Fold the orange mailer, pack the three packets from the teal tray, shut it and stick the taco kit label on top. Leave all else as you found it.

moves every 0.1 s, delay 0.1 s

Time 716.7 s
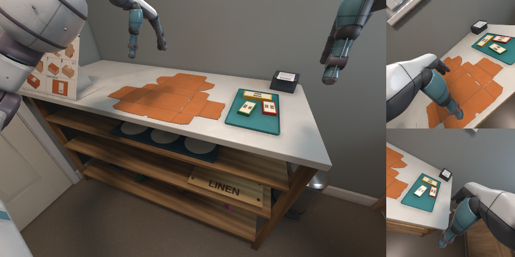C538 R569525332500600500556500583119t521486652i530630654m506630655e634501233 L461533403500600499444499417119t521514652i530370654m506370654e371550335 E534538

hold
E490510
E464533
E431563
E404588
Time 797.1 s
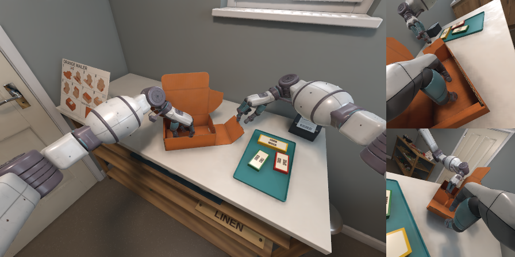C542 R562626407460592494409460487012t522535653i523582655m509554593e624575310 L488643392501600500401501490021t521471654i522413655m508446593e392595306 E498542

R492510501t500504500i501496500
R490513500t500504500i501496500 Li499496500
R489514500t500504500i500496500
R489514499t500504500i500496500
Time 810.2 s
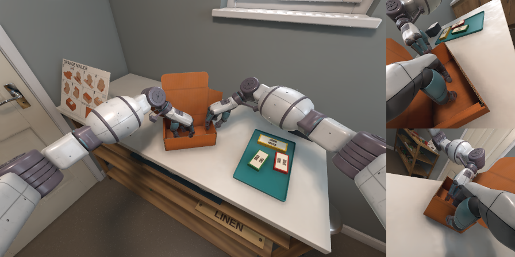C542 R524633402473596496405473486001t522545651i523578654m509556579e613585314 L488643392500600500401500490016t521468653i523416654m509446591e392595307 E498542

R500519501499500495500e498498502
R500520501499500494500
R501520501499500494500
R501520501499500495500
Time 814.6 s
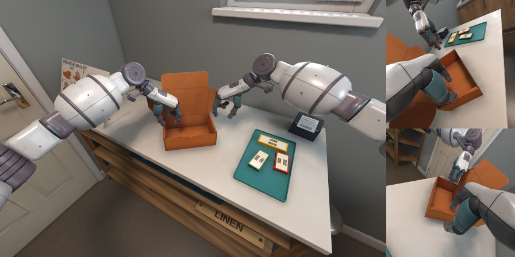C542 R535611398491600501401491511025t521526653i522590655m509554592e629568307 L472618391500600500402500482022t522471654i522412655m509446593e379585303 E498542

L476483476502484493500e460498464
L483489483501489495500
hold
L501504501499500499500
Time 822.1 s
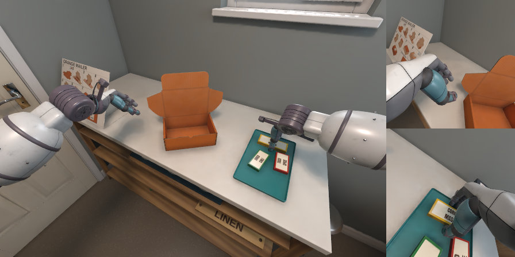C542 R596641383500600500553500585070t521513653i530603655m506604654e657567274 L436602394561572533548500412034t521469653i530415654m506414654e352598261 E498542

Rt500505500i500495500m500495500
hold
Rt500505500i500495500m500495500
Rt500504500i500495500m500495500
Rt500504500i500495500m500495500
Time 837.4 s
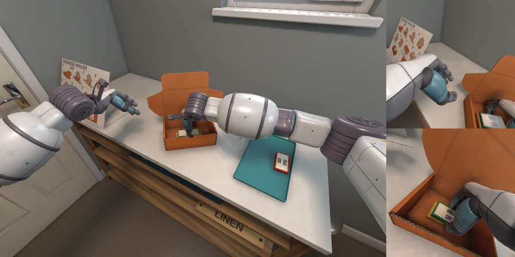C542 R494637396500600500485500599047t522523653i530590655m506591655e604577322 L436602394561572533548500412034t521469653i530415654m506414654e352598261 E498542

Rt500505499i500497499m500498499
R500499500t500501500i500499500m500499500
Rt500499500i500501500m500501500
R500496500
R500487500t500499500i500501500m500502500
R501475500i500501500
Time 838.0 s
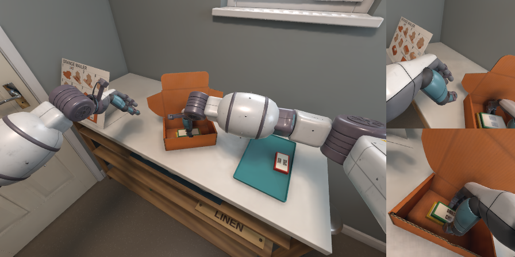C542 R494636396500600500485500599050t522521653i530592655m506592655e604577321 L436602394561572533548500412034t521469653i530415654m506414654e352598261 E498542

R505458499500499500500t500495500i500506500m500505500e508478502
R513449498499497500500t500492500i500509500m500509500e515472500
R534460500500493500500i500509500m500509500e532477488
R555482502499488500500t499496500m500506499e548486475
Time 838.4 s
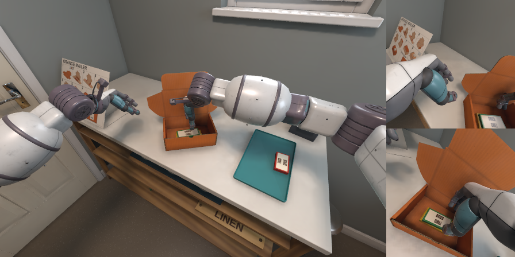C542 R499617396500600500482500598062t522516653i530599655m506599655e608568322 L436602394561572533548500412034t521469653i530415654m506414654e353598261 E498542

R566496504499486500500t499499500m500502499e553491467
R568500504500486501500e550493464
R568501503500485501500e547493462
R566503500499485500500e542493462
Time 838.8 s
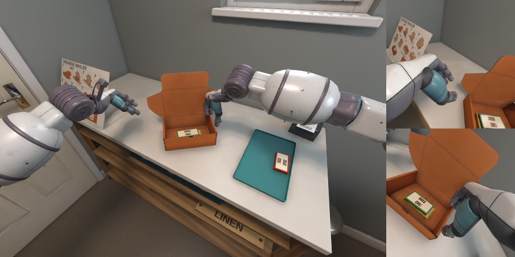C542 R526615397500600501462500592068t521513653i530602655m506602654e628563309 L436602394561572533548500412034t521469653i530415654m506414654e352598261 E498542

R563505489499485500500e540493460
R560508477500484500500e540494455
R556511466500484500500
R552510460499485501500
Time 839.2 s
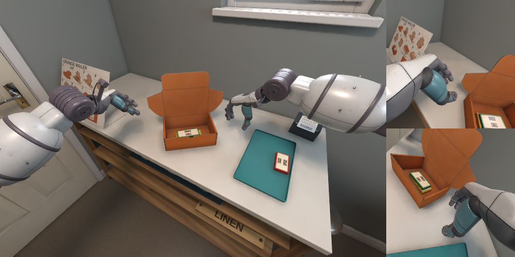C542 R554618391501600501441500580068t521513653i530602655m506602654e647561291 L436603394561572533548500412034t521469653i530415654m506414654e352598261 E498542

R549512457499485501500
R549511457499484500500
R549512457499484500500
R549512457498484500500
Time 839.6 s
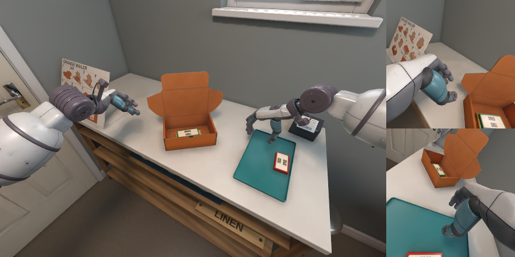C542 R575622372500600501423499564068t521513653i530602655m506602654e661558269 L436602394561572533548500412034t521469653i530415654m506414654e352598261 E498542

R549512456498484500500
R546511459499485500500
R529508475499491500500
hold
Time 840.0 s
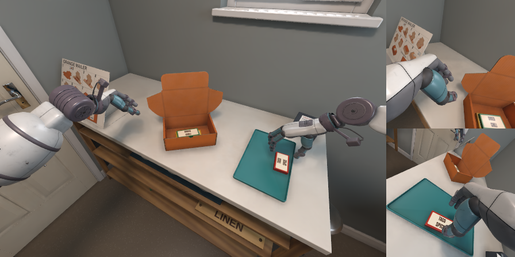C542 R595627355500600502411499546068t521513653i530602655m506602654e669553249 L436602394561572533548500412034t521469653i530415654m506414654e352598262 E498542

R499502500
hold
hold
hold
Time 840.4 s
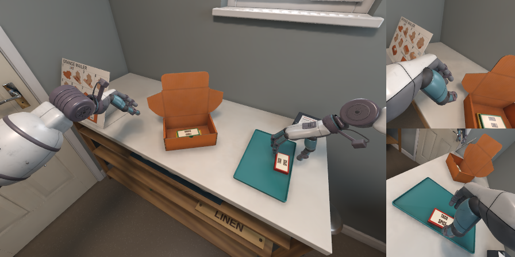C542 R596627354500600500411500545068t521513653i530602655m506602654e670553246 L436603394561572533548500412034t521469653i530415654m506414654e353598261 E498542

R501500498
hold
hold
R500500500
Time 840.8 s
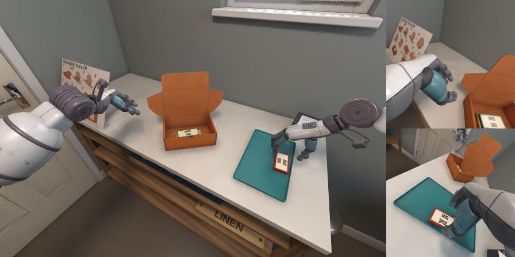C542 R596627354500600500411500545068t521513653i530602655m506602654e669553247 L436602394561572533548500412034t521469653i530415654m506414654e352598262 E498542

hold
hold
R501512507
R501524513500499500500e495507516
R500527510
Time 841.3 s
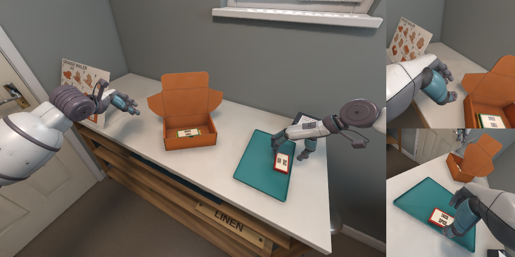C542 R596629355500600500411500545068t521513653i530602655m506602654e669554248 L436602394561572533548500412034t521469653i530415654m506414654e352598262 E498542

R500521505
R500517500500500499500
R500512499
R500507499
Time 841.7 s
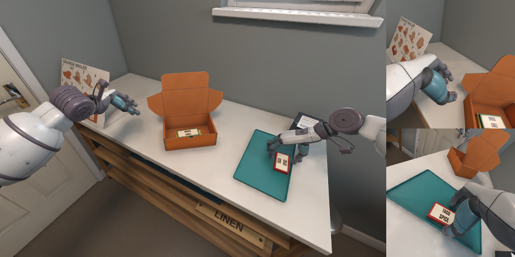C542 R596639357500600500410500544068t521513653i530602655m506602654e668556252 L436603394561572533548500412034t521469653i530415654m506414654e352598261 E498542

hold
hold
hold
R501501500t501501500
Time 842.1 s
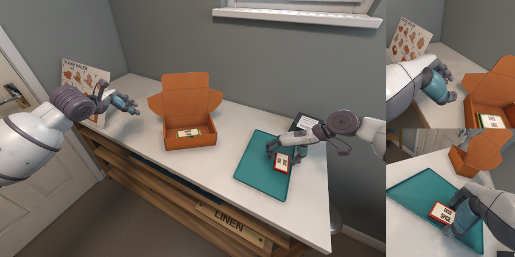C542 R597640358501600500410501544068t521513653i530602655m506602654e668557252 L436603394561572533548500412034t521469653i530415654m506414654e352598262 E498542

R500499500
hold
hold
R497500501
R495500502
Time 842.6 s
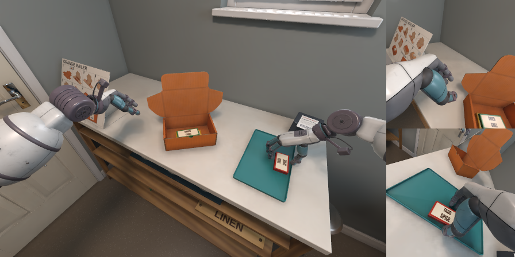C542 R596640358501600500410501544068t521514653i530602655m506602654e668557252 L436603394561572533548500412034t521469653i530415654m506414654e352598261 E498542

R496501502
R498502502
hold
R500503500
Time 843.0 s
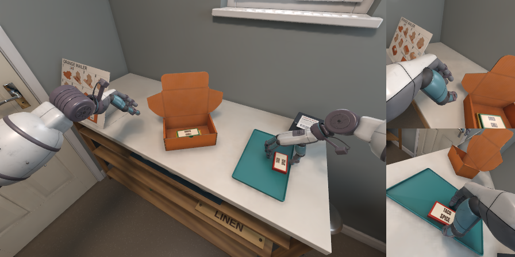C542 R595640358501600500410501544069t522513653i530602655m506602654e667557253 L436603394561572533548500412034t521469653i530415654m506414654e352598262 E498542

hold
Rt499503500
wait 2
R500501500t500501500i500497500m500497500
Ri500495500m500495500
hold
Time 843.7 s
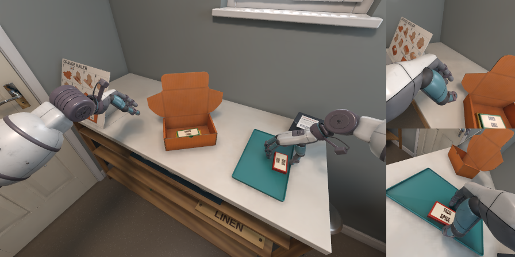C542 R595640358501600500410501544067t521513653i530601655m506601654e667557253 L436603394561572533548500412034t521469653i530415654m506414654e352598262 E498542

Ri500495500m500495500
R500501500t500501500i500495500m500495500
Ri500495500m500495500
Ri500494500m500495500
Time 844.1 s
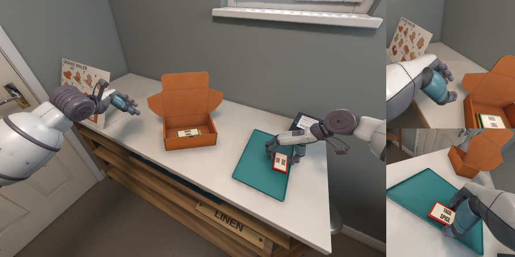C542 R595640358501600500410501544061t521513653i530595655m506594654e667557253 L436603394561572533548500412034t521469653i530415654m506414654e352598262 E498542

Ri500494500m500495500
Ri500494500m500495500
Ri500494500m500495500
Ri500494500m500495500
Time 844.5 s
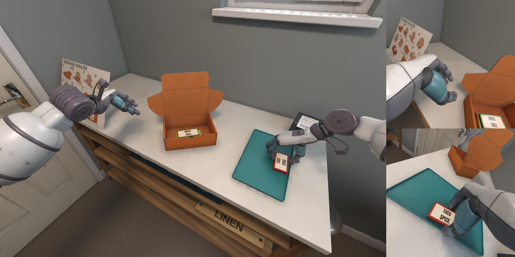C542 R595640358501600500410501544055t521513653i530588655m506588654e667557253 L436603394561572533548500412034t521469653i530415654m506414654e352598262 E498542

Ri500494500m500495500
Ri500500499m500495500
Rt500505500i500498499m500501500
Rt500510500i500496499m500500499
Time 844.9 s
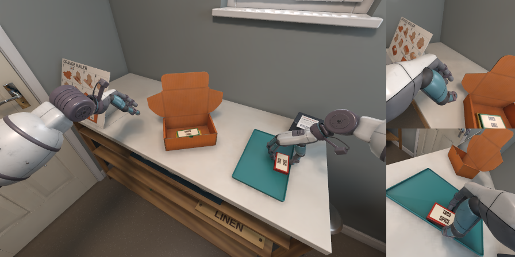C542 R595640358501600500410501544052t521512653i530584655m506584655e667557253 L436603394561572533548500412034t521469653i530415654m506414654e352598262 E498542

Rt500514500i500492499m500499499
Rt501514499m500497499
Ri500492498
R500499501m500497499
R500487501
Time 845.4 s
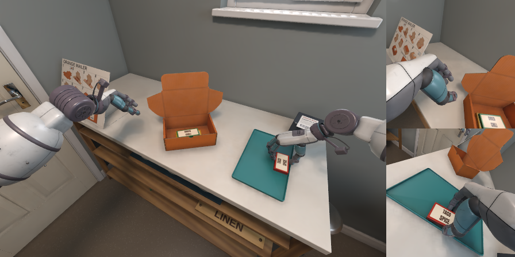C542 R595640358501600500410501544050t521514653i530584655m506585654e667557253 L436602394561572533548500412034t521469653i530415654m506414654e352598262 E498542

R499472501
R496460503500501501500
R489457508500503500500
R473467522500509500500e494498520
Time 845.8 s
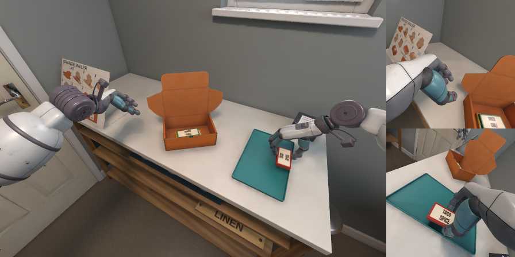C542 R594630359500600500411500545049t521514653i530584655m506585654e668555252 L436602394561572533548500412034t521469653i530415654m506414654e352598261 E498542

R457482534500514500500e487504536
R449491541500516500500e482508545
R447493543500517500500e478509548
R447494542500517500500e474509550
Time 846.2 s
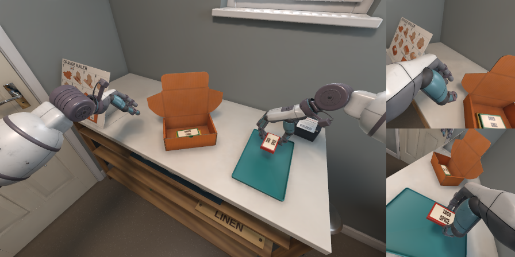C542 R578619371500600500420500560049t521514653i530584655m506585654e663556265 L436602394561572533548500412034t521469653i530415654m506414654e352598262 E498542

R447493541501517500500e470507550
R446494540501518500500e467508549
R444494538502518500500e463506549
R440497527501517499500e461506546
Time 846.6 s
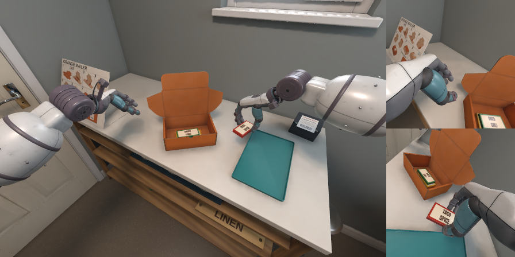C542 R555616390500600499439501579049t521514653i530584655m506585654e650559288 L436602394561572533548500412034t521469653i530415654m506414654e352598262 E498542

R435497516501516499500e460506543
R433498505501516500500e459507539
R432499497501515500500e456508537
R431498495502515499500e452507536
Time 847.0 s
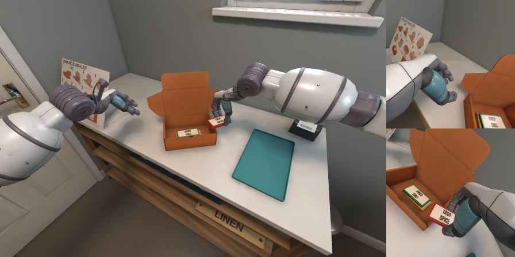C542 R529615397500600498460501592049t521514653i530584655m506585654e632562306 L436603394561572533548500412034t521469653i530415654m506414654e352598261 E498542

R433503495501514499500e448508535
R443512497501512500500e451511528
R456524499501509500500e460515519
R476535500500505500500e475519509
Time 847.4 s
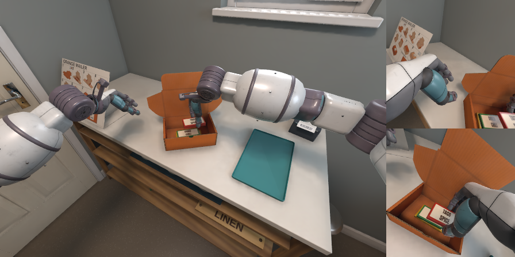C542 R501616396500600500480500598049t521514653i530584655m506585654e611565321 L436602394561572533548500412034t521469653i530415654m506414654e353598262 E498542

R492539501e489520501
R500532500e497515497
R502519500501500500500
R501508499
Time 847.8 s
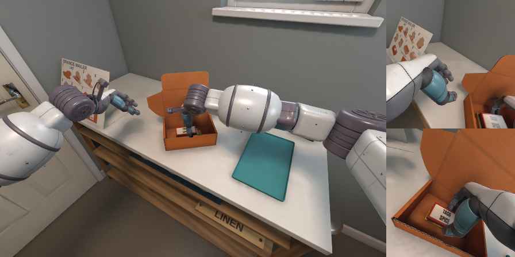C542 R494631396500600499485501599049t521514653i530584655m506585654e604573322 L436602394561572533548500412034t521469653i530415654m506414654e352598261 E498542

hold
hold
hold
R500503500t501509500i499494499
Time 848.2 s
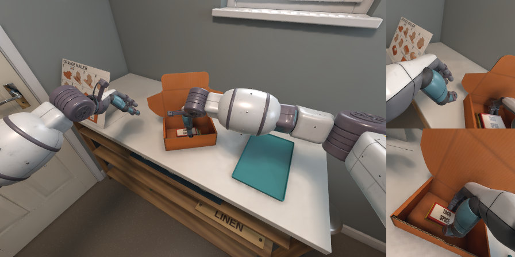C542 R494633397500600500485500599049t521515653i530584655m506585654e604574323 L436603394561572533548500412034t521469653i530415654m506414654e352598262 E498542

R500502500t500503500i500498500m500499500
Rt500499500i500501500m500501500
R500500500
R500492499i500501500m500501500
R500480499t500499500i500501500m500501500
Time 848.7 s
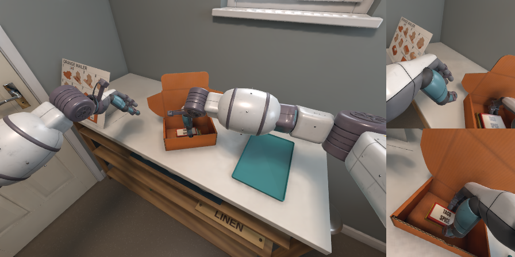C542 R494632397500600500485500599052t521513653i530585655m506586654e604574322 L436603394561572533548500412034t521469653i530415654m506414654e352598262 E498542

R501461498t500497500i500503500m500504500e503480504
R501450497t500495500i500509500m500510500e503474505
R500465498t500495500i500515500m500514500
R500488499t500498500i500513500m500512500
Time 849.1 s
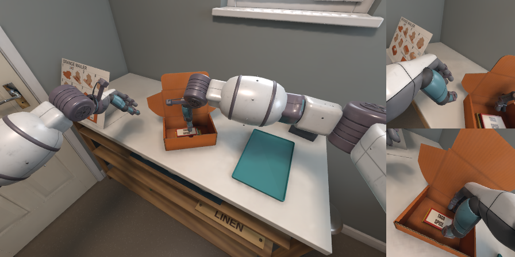C542 R495617396500600500485500599058t521510653i530589655m506590654e605566323 L436602394561572533548500412034t521469653i530415654m506414654e352598261 E498542

Rt500501500
R500501501
Rt500503500
Rt500503500
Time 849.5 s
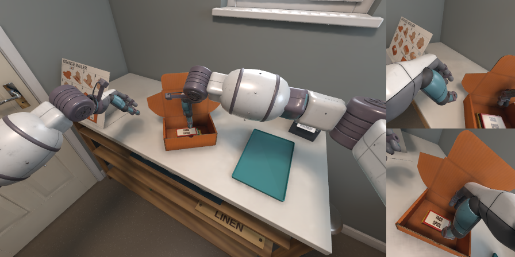C542 R495614395500600500485500599072t521509653i530602655m506602654e605565324 L436602394561572533548500412034t521469653i530415654m506414654e352598261 E498542

Rt500503500
R499501501t500503500
R499501501
hold
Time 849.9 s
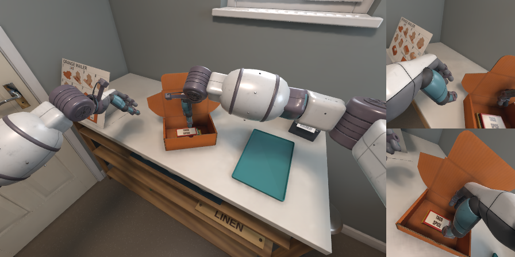C542 R494614396500600500485500599069t521512653i530602655m506602654e605565324 L436602394561572533548500412034t521469653i530415654m506414654e352598262 E498542

hold
hold
R525493503500504509500t500504500i500497500m500497500 L508475494500504510500t500498500i500502500m500502500
R550487507500508518500t500507500i500493500m500493500e555507467 L516451488500507520500t500497500i500501500m500501500e500470530
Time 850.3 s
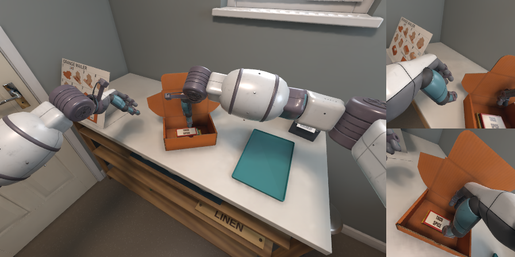C542 R495614395498600500485500599068t521514653i530602655m506602654e605565324 L436602394560573533548500412034t521469653i530415654m506414654e353598262 E498542

R564484508501509522500t500510500i500490500m500490500e563506457 L524438487500508524500t500499500i500500501e505463540
R564487508501509523500t500511500i500489500m500489500e557508455 L529442491499509524500t500499500i500500501
R559489513500509522500t500510500i500493500m500489500e549507456 L534450503499508522500t500495499i500503499m500502499
R555492518500509521500t500508500i500494500m500495500e540506460 L541460516499507519500t500500501i500502499m500501500
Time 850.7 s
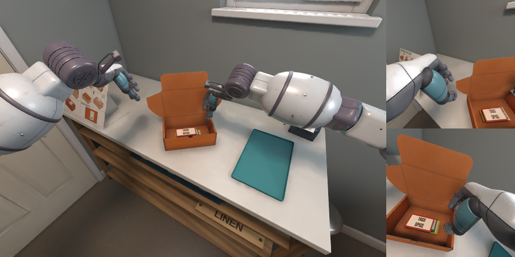C542 R519608400467594503500496600046t521524653i530591655m506591654e628568308 L445578390536589527534515407032t521467653i530415655m506416654e354585277 E498542

R555495522500509520500t500502500i500496500m500496500e534504463 L546466524499506517500t500501500
R557497522500509520500t500502500e529504466 L548470525499506516500i500499501
R557495522501509520500i500497500e524503469 L547474523500505514500t500501500
R552495519501508518500t500506499i500495499m500497500e519503474 L542482522500504512500
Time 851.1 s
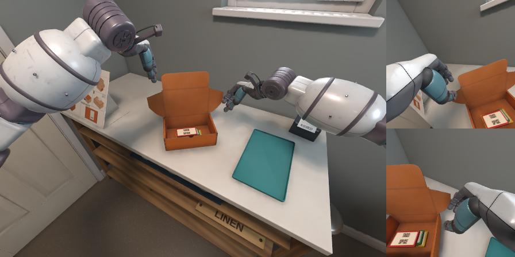C542 R542604408442581509514499599036t521529653i530586655m506586654e644570291 L464564399515596523520520404030t521467653i530417655m506416654e373573302 E498542

R531496511501505511500t500501500i499500500m500500501e511501485 L533491521500503509500
R509500504i500501500m500501500 L526500520500503506500
Rm500501500 L522505520501502504500
Ri500501500 L521505520501502504500
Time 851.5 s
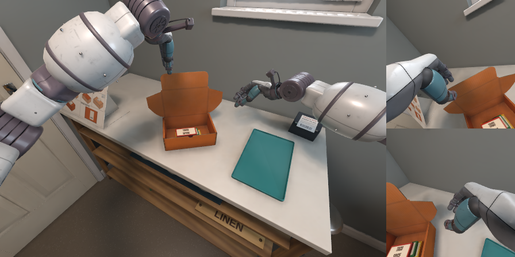C542 R553603413432572513519500598033t521531653i530585655m506585655e649570284 L478561408503597522513522403030t521467653i530417655m506416654e389565316 E498542

L524506518500502505500
L523504516501502504500
L515503510501501502500e512495506
hold
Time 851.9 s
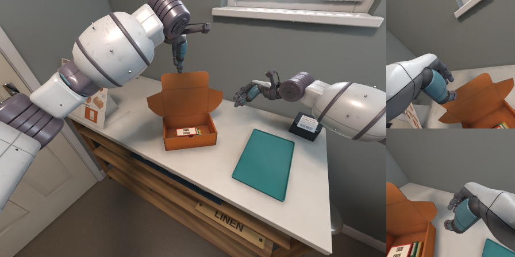C542 R553603413432572513519500598034t521531653i530585655m506585654e649570284 L487563416498597522509523403030t521467653i530417655m506416654e400563321 E498542

hold
hold
R500500500
L501500501
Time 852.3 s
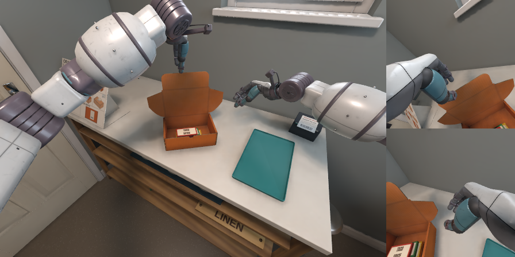C542 R553603413432572513519500598034t521531653i530585655m506585654e650570284 L488563416498597523509523403030t521467653i530417655m506416654e401562322 E498542

R502500501
hold
R500500500
hold
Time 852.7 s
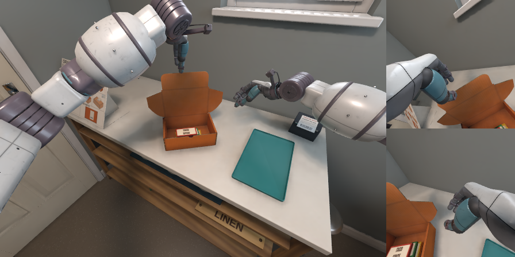C542 R553603413432572513519500598034t521531653i530585655m506585654e649570284 L488563416498597523509523403030t521467653i530417655m506416654e401562322 E498542

hold
hold
L500507500t500496500i500505500m500503500
L500513500t500495500i500506500m500505500
L499516500t500495500i500507500
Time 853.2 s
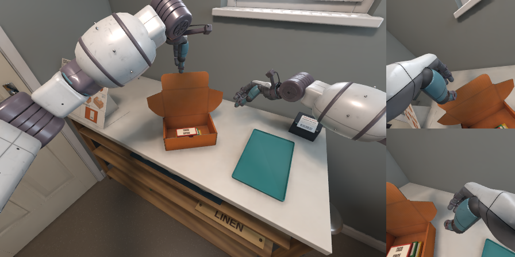C542 R553603413432572513519500598034t521531653i530585655m506585654e649570284 L488564416498597523509523403029t521467653i530417655m506417654e400563322 E498542

L499515500t500495500i500507500m500505500
L500516499t500496500i500507500m500505500
L501516499t500496500i500507499m500505500
L500515500t500496500i500507499m500505500
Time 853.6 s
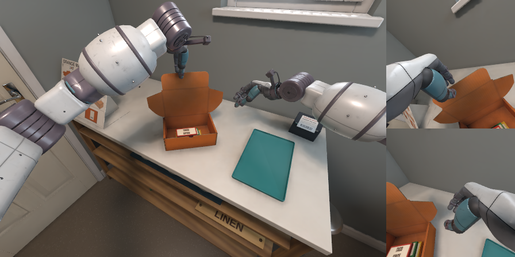C542 R553603413432572513519500598034t521531653i530585655m506585654e650570284 L487571416498597523509523403015t522461653i530426655m506423654e400567321 E498542

L500514500t500495500i500506500m500505500
L500509500t500495500m500505500
L500503500t500495500i500504500m500505500
Lt499500500i500502500m500505500
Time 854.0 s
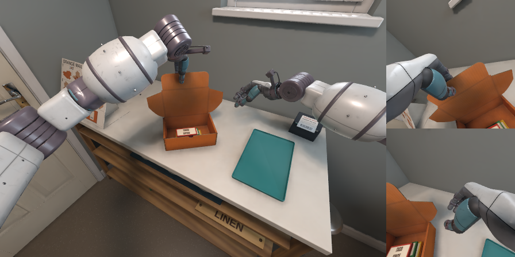C542 R553603413432572513519500598034t521531653i530585655m506585654e650570284 L488577416498597523509523403004t522456653i530433655m506429655e399571319 E498542

Lt500499499i500503499m500502500
Lt500493498i500507498m500501499
Lt501486496i500510496m500501498
Lt502481494i499512495m500503498
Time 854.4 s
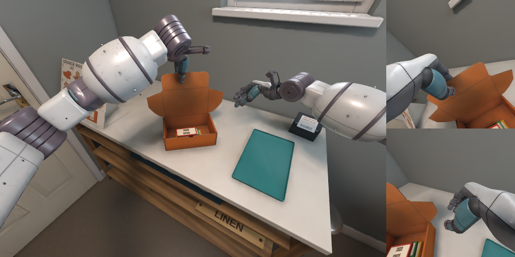C542 R553603413432572513519500598034t521531653i530585655m506585654e649570284 L487577416498597523509523403000t522455653i530435655m506433654e399571320 E498542

L500500500501500501500t502483494
L501501496507500501500i499513495m500503499e492502496
L501502492514500501500e486508491
L501503490517500502500
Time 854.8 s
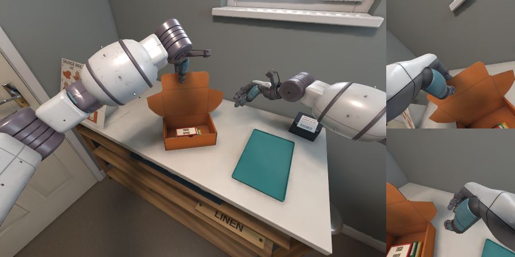C542 R553603413432572513519500598034t521531653i530585655m506585654e649570284 L488577415497595530509530405000t522453653i530434655m506434653e398571319 E498542

L501504490518500502500
L502505489518501502500
L501507489518500502500
L502508488518500502500e488517487
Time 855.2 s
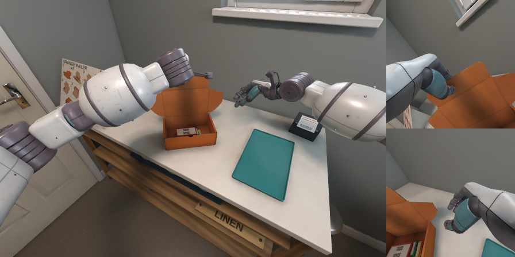C542 R553603413432572513519500598034t521531653i530585655m506585654e649570285 L488578412494584554508554416000t522453653i530434655m506434653e392578314 E498542

L502509488519501502500e489517487
L501510488519501502500e491519486
L501511489518500502500e493521486
L501511491518500502500e495520487
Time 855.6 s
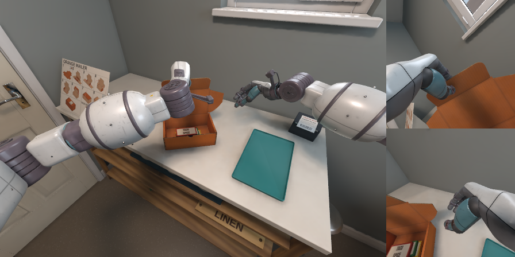C542 R553603413432572513519500598034t521531653i530585655m506585654e649571285 L489579407492567574506575434000t522453653i530434655m506434653e388585309 E498542

L501512492518500502500e496519488
L501512492517500502500e497518489
L501513493517501502500e498517490
L501513496515501501500e499516491
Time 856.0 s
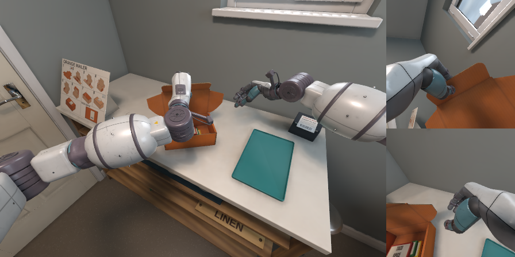C542 R553603413432572513519500598034t521531653i530585655m506585654e649570285 L489582403491546588504589455000t521452653i530434655m506433654e386592304 E498542

R500500501 L501513498513500501500e501514493
L500513500512500501500t502486496m500505498e502511494
L500515502510500501500
L500516502508500501500
